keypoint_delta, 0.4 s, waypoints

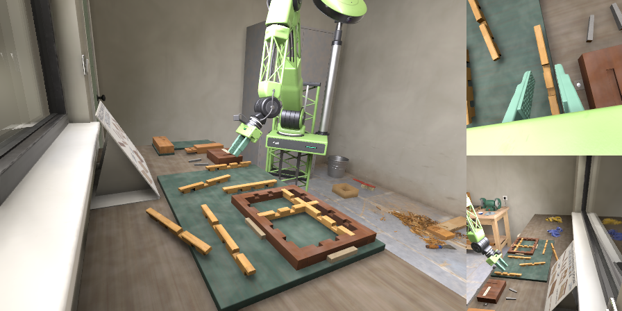R 10 286 954, -56 78 -28, -44 0 90, 36. Base. Camera 365, 1 29 96, 100 -5 0

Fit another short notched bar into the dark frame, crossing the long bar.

R499548500501499499500499499 B500500500
